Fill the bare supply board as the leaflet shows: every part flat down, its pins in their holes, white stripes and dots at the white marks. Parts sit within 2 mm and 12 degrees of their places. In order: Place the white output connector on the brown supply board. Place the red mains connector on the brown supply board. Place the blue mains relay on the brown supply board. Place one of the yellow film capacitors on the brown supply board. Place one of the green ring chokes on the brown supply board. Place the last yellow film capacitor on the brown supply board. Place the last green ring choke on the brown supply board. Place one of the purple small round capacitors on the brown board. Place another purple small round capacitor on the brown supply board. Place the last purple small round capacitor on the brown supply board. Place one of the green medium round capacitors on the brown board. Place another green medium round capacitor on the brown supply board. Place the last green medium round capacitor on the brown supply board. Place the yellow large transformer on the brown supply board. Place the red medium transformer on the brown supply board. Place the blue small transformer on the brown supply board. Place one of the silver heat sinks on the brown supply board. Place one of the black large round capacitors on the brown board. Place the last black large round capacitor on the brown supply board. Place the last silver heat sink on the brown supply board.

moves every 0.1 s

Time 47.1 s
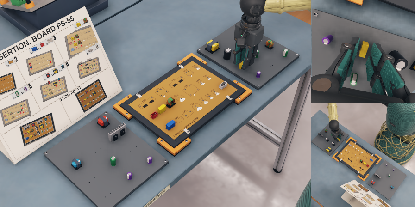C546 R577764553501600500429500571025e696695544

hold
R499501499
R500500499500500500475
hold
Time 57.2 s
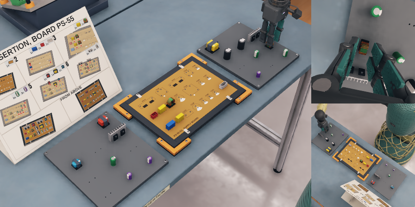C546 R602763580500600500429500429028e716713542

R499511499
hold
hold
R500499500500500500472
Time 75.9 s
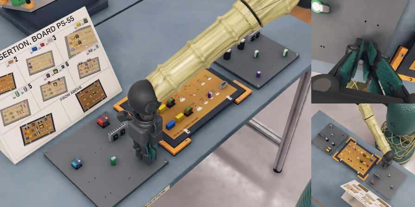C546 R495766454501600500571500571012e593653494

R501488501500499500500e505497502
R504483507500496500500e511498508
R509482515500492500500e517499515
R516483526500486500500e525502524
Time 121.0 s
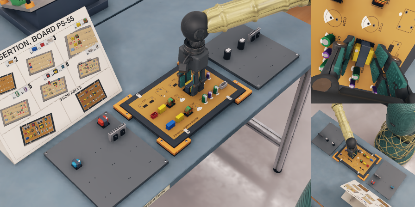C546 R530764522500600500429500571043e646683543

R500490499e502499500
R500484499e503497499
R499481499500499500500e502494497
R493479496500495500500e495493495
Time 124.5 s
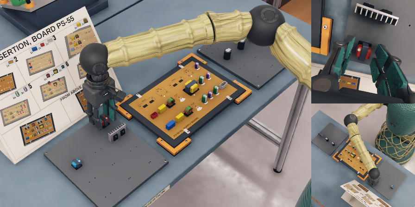C546 R461765487500600500429500429043e577701518

R500504499
hold
R500500500
R501500500500500500460
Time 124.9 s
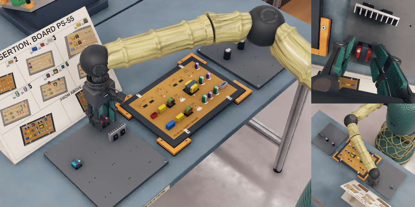C546 R461766487500600500429500429043e577701518

R500500500500500500460
R500500500500500500460
R500500500500500500471
Re499504501
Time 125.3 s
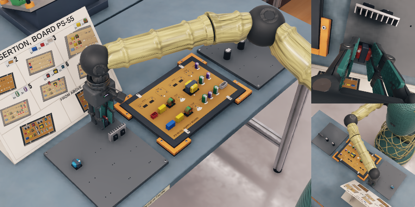C546 R461766487500600500429500429026e577701518

hold
hold
hold
R500494499
R501488500
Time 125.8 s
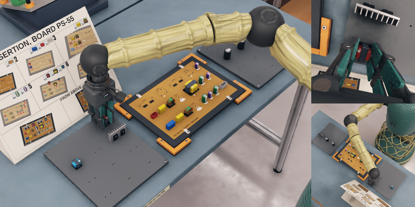C546 R461765487500600500429500429026e577702518

R505483503500504500500
R510481507500510500500
R517485512500517500500e517489510
R524491516500523500500e523490515
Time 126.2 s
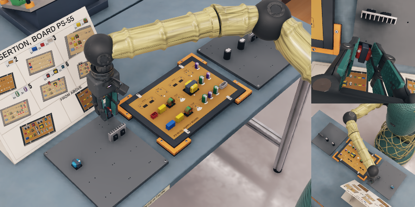C546 R466758490500600500419500441026e582697520

R529495521500528499500e528489517
R531494523499531499500e532487517
R533494523500533500500e533486516
R533495523500533500500e533486515
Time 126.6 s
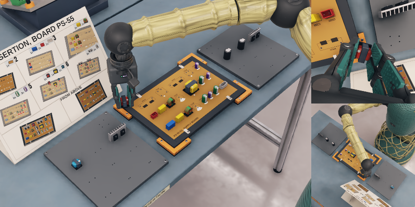C546 R479756500500600500401500483026e596691528

R533497524500532499500e533487513
R532499524500532499500e532488512
R532500523500533499500e533489511
R532501523500532500500e533489510
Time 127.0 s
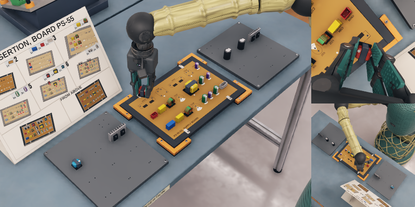C546 R494755511500600501406500533026e611686534

R530502521500529500500e530491508
R526503518500526499500e526493506
R519508513500519499500
R512514509500513500500
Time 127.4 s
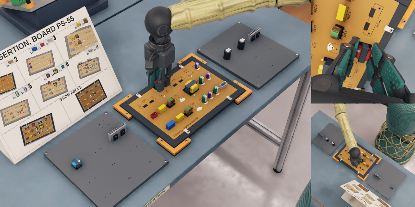C546 R504757518500600501424500564026e622683537

R506512505
R502506501500502500500
R500502499
hold
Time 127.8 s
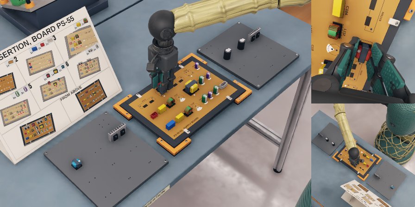C546 R507761520500600500430500571026e624683538

hold
hold
R499501500
R499503500
R500504500
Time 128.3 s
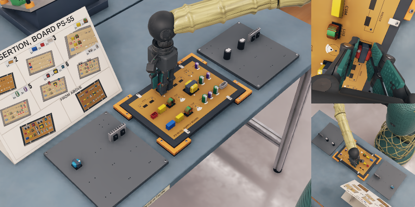C546 R507762520500600500429500571026e624684538

R500502500
R500501500
hold
hold
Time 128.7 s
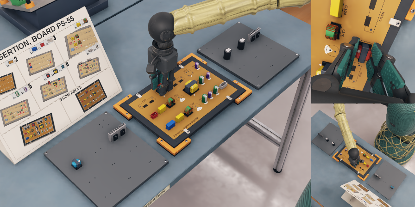C546 R507763520500600500429500571026e624684538

R500500499
R500503499
R500504500
R500503500
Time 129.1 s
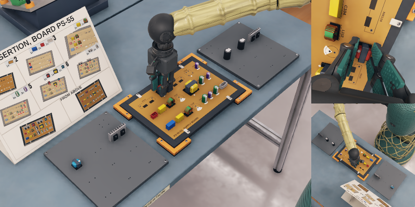C546 R507764520500600500429500571026e623684538

hold
hold
R500501500500500500510
R500501500500500500508
hold
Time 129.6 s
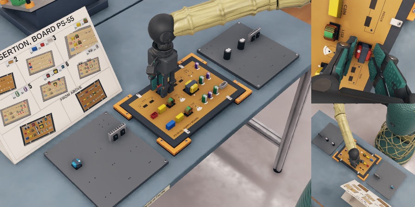C546 R507764520500600500429500571034e623684538

hold
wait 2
R500496500
R500491500e500499500
R500485499e501497499
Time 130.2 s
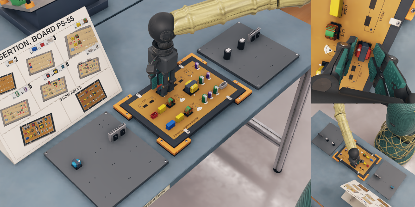C546 R507763520500600500429500571034e624684538

R499482498500499500500e500494497
R494480493500496500500e496493495
R488482486500492500500e488495493
R480489476500485499500e478498491
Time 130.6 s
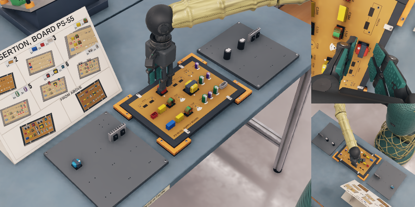C546 R504754517500600500425500566034e622682536

R472495468500480500500e469502489
R466498461500476500500e463505486
R464499456500473500500e459507483
R462499454500472500500e457507480
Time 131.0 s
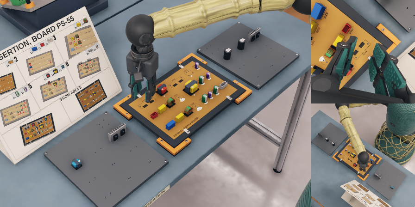C546 R490753500501600500406501535034e606683530

R462499454500472500500e457509479
R462501455500472501500e458511478
R462502455500472501500e458511475
R462503455500472500500e458512472
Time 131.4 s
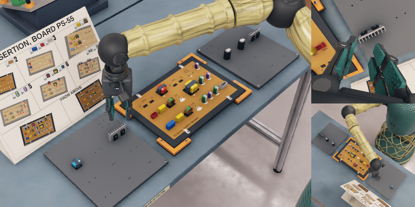C546 R473753480501600500400501492034e586688519

R462504455500472500500e459513470
R462505455500472501500e460514468
R463505455500473501500e461515466
R466505459500475501500e465514466
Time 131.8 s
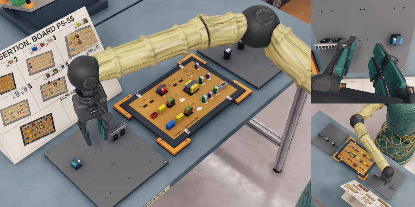C546 R459754463501600500410501456034e568694504

R470506464500478501500e471513469
R478511475500484501500
R485515484500489501500
R493513492
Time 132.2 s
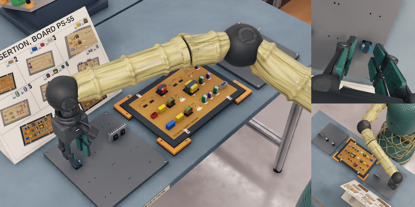C546 R446759448501600500428501430034e557700493

R498508498500499501500
hold
hold
R500500500500500500500
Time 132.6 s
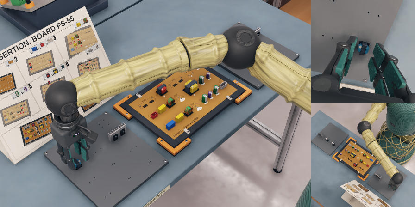C546 R446761448500600500429500429034e557700493

hold
R501501500
R501506500
R500511500
